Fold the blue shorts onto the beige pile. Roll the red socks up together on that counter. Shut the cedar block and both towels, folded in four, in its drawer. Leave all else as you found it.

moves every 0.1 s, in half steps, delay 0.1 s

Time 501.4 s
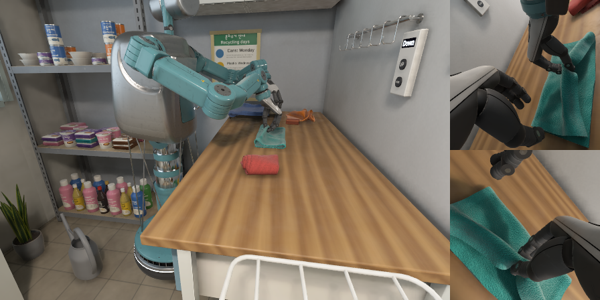C521 R547569499472596503595528490000t517538626i521554626m508551626e496528441 L556553531504600494444507582043t515482624i521424625m504424625e510524616

R508486499502502518500
R504490498500502514500
R502494500
hold
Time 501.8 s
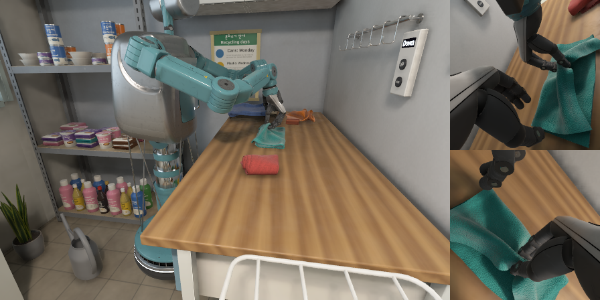C521 R548566499460591504591540489000t517538626i521553626m508551626e498525444 L556553531504600494444507582043t515482624i521424625m504424625e510524616

hold
hold
R502502500
R504504498
R506504499
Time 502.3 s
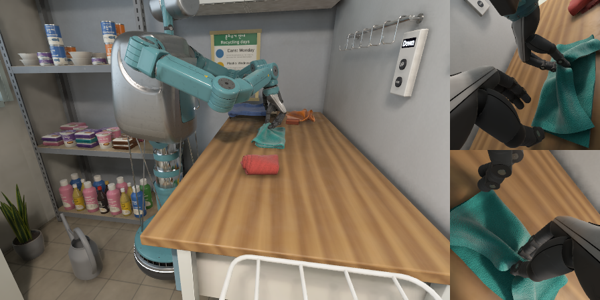C521 R549567498460591504591540489000t517538626i521553626m508551626e498525444 L556553531504600494444507582043t515482624i521424625m504424625e510524616

R506502499502500500500
R504502500
hold
R500500500
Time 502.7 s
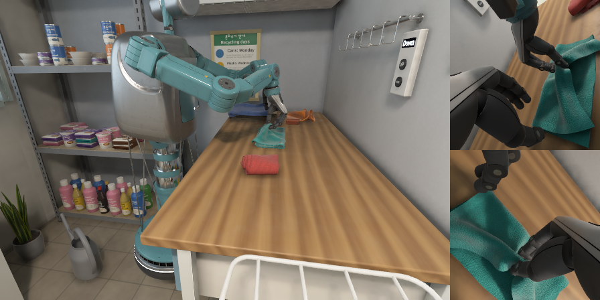C521 R549567498460591505591540489000t517538626i521553626m508551626e498525444 L556553531504600494444507582043t515482624i521424625m504424625e510524616

hold
Rt503539480i498476488
Rt501527488i499486493m497495496
Rt499501497i500508500m496511499
Rt498482499i501521501m497522500
Rt497477499i499519499m498519500
Rt498478500i499518499m499518500
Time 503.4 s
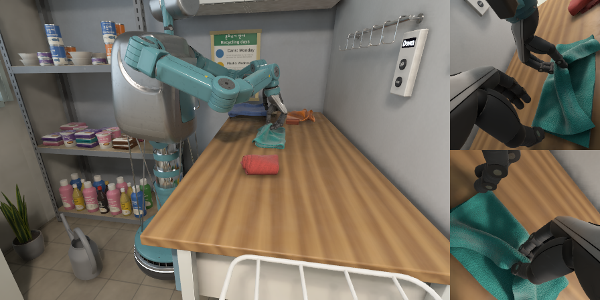C521 R549567498460591505591541489027t516527624i522569626m504569625e498525444 L556553531504600494444507582043t515482624i521424625m504424625e510524616

Rt499490500i499507499m500508500
Rt500498500m500504500
Ri500499500
Ri500499500
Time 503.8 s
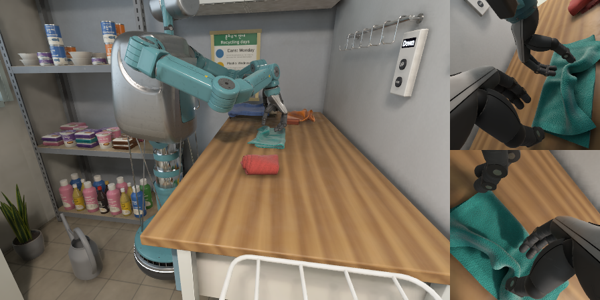C521 R549567498460591505591541489043t515518624i521576625m504576625e498525444 L556553531504600494444507582043t515482624i521424625m504424625e510524616

hold
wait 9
R498492498498496496500
R498484498499494492500
R497476494499492488500
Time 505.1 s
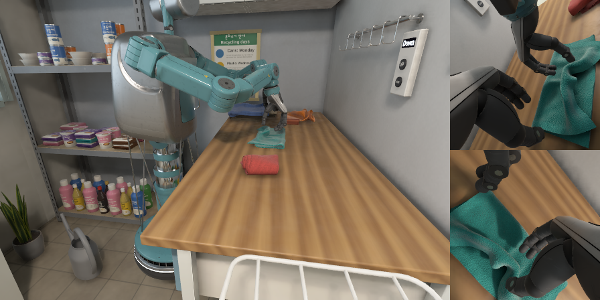C521 R549565498462593504592538491043t515518624i521576625m504576625e498525443 L556553531504600494444507582043t515482624i521424625m504424625e510524616

R495472489498488484500e496490467
R494472485498486482500
R494476483500484482500
R492480479502478484500
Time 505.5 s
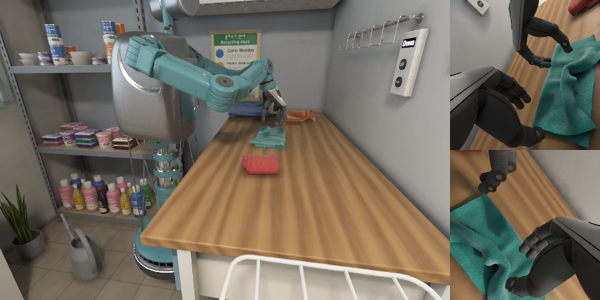C521 R548559495476597500597524503043t515518624i521576625m504576625e497524436 L556553531504600494444507582043t515482624i521424625m504424625e510524616

R493482477504474486500
R491482473506472487500
R489484471506472487500
R488484466504472484500
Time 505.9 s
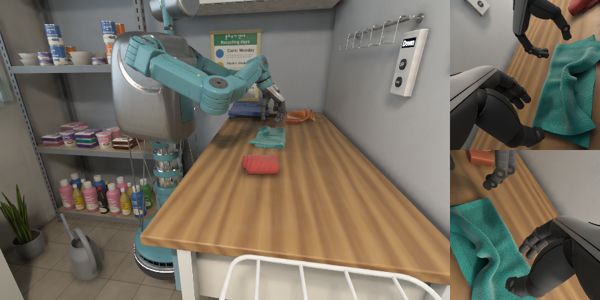C521 R547556490486599499597514521043t515518624i521576625m504576625e492524425 L556553531504600494444507582043t515482624i521424625m504424625e510524616

R486486464504472484500
R486488460504472486500
R487488458506472487500
R485492454506472487500
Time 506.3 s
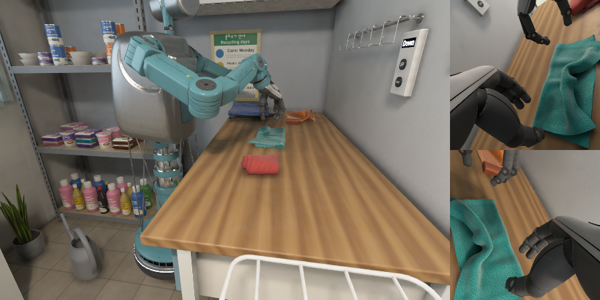C521 R545553481497600500591503541043t515518624i521576625m504576625e483524414 L556553531504600494444507582043t515482624i521424625m504424625e510524616

R483494454504472486500
R486498460503478488500
R491500469503484492500
R494502483502492496500
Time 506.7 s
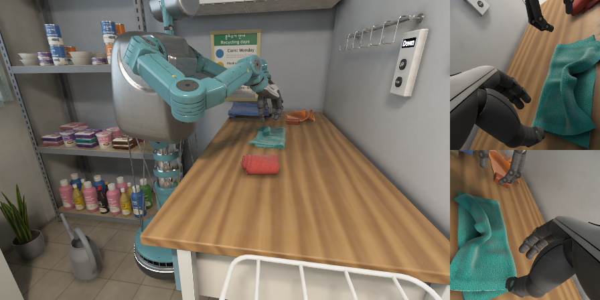C521 R542552473506600503583494556043t515518624i521576625m504576625e474524404 L556553531504600494444507582043t515482624i521424625m504424625e510524616

hold
hold
hold
R496502504500502500500t500505500i500495500m500495500 L496504496500494500500t500498500i500501500m500501500
R489506509500506500500 L493506491500486500500t501490499i500506499m500504499
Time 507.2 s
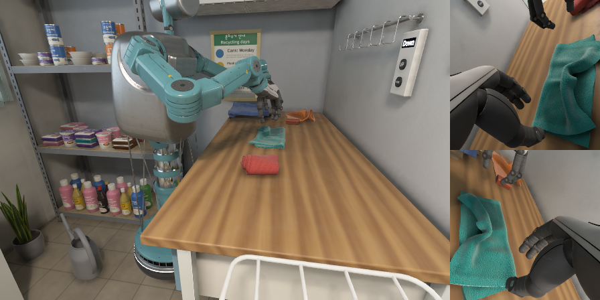C521 R542552472506600504582493556043t515518624i521576625m504576625e473524403 L556553531504600494443507582043t515482624i521424625m504424625e510525616

R482514514500510500500i500495500m500495500 L489510489502478502500t500497500i500502500m500501500
R478518518500512500500t500504500i500495500m500495500 L490512485502472502500t501489498i500507499m500504499
R476518517500514498500t500504500i500496500m500495500 L490514483500468500500t499503500i500499500m501500500
R476518517500514498500t500504500 L490514485500468500500e504514478
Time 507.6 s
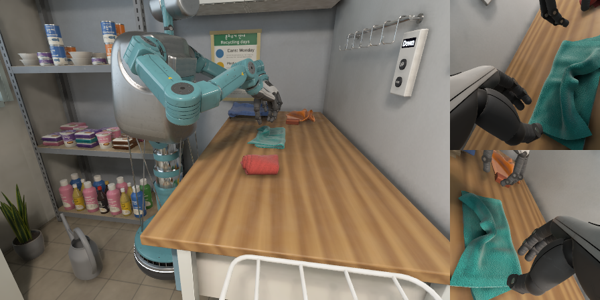C521 R538555475507600503586492550031t515523624i521569625m504570625e472527404 L554556528504600496430506571031t516474623i521429625m504427625e510528613

R478518518502514498500i500498500m500499500 L489514487500468500500t499506501m500499501e505514476
R480520516502514500500t501512497i500492498m500496499 L490514485500468500500i500498501e505516472
R482520514500514500500t500502500i500499500m500499500 L489516487502468502500
R482520514500514498500t500499500i500501500 L491518489502468502500
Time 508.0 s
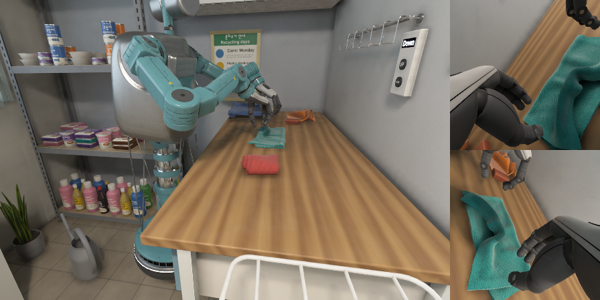C521 R533559479508600504591491540019t515530623i521563624m504566625e470531406 L552559525504600497415505552038t515480624i521426625m504426626e511531607

R485520512500514498500i500504501m500502500 L493518489500468500500
R485520510500514498500e497514510 L493518489500468500500
R487520509500514498500m500501500 L495518491502468500500
R489520507500514500500 L495520493502468502500
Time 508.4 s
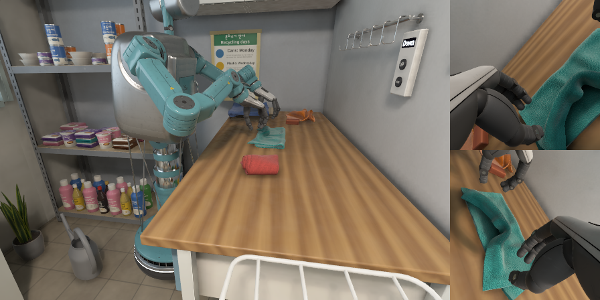C521 R530564481510599503595489529025t515527624i521566625m504567625e469535409 L550563523504600498404504528039t515480624i521426626m504426626e511536600

R493520505500514500500 L496520496502468502500
R495520506500514498500 L498520496502470500500
R496522504500512498500 L498522498500474500500
R498520502500508498500 L498522500500480500500
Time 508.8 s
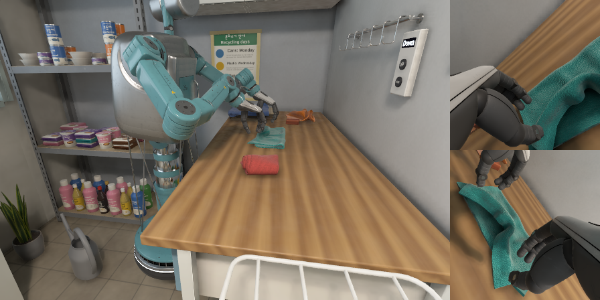C521 R529568482511599502597489520025t515527624i521566625m504567625e469539411 L550567522503600500400503508039t515480624i521426626m504426626e511539593

R500520500 L500522500
R500522500 L500524500
R500524500 L500526500500500500500
R500522500 L500526500
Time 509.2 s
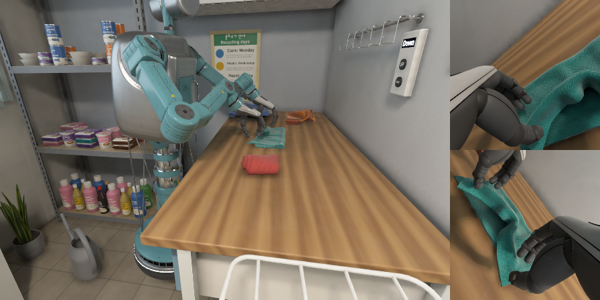C521 R528572482512599502598488518025t515527624i521566625m504567625e467541412 L549572522503600500400503502039t515480624i521426626m504426626e509542593

R500516500 L500520500
R500512500 L500516500
hold
hold
